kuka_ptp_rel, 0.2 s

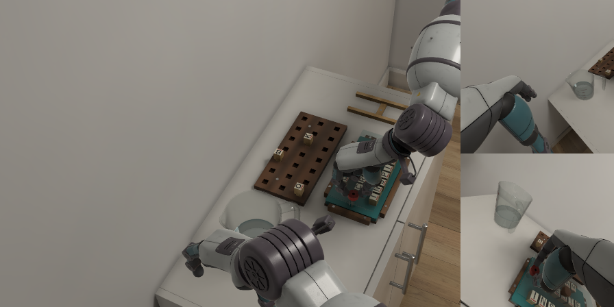R joints 141 20 -103 127 58 -77 98, 582 138 69, 2 1 -100, 96 29 2, 6, tips 16 39 153, 26 76 154, 9 55 87. L joints 90 109 -30 115 101 -71 16, 537 570 307, 0 1 -100, -100 0 0, 119, tips 22 14 152, 30 -130 154, 6 -130 154. Torso joints 277. Camera 138 923 1242, 48 -45 -75, -76 -64 -9

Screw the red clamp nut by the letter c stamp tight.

R: GRIP(0.0)
R: SET_thumb({thumb_x -2.7, thumb_y -11.3, thumb_z 2.9})
R: SET_index({index_x -2.2, index_y 10.5, index_z 2.7})
